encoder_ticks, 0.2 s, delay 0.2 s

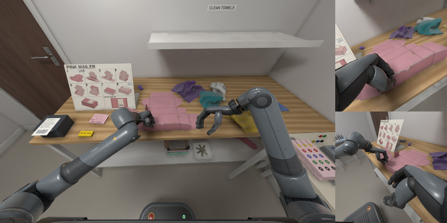R joints 10 38 4 128 88 -99 24, 418 -161 158, -51 41 -76, 77 62 -18, 36, tips 17 20 124, 26 73 125, 6 73 125, -15 73 121. L joints 15 44 -37 127 25 -68 62, 515 87 55, -1 -34 -94, -100 5 -1, 0, tips 17 -39 122, 24 -53 124, 6 -52 123, -13 -51 121. Torso joints 606. Base. Head 0 46. Camera 129 0 563, 70 0 -72, 0 -100 0
2166,2477,2096,3510,3046,916,2322,36,17,20,124,26,73,125,6,73,125,-15,73,121,2216,2545,1632,3496,2331,1273,2749,0,17,-39,122,24,-53,124,6,-52,123,-13,-51,121,606,0,0,2048,2048,2570

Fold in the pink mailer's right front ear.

2168,2477,2095,3507,3046,916,2321,41,71,68,101,31,126,111,6,129,120,-18,103,121,2217,2544,1629,3490,2330,1275,2748,0,20,-60,113,23,-38,117,6,-49,121,-13,-48,119,606,0,0,2048,2046,2570
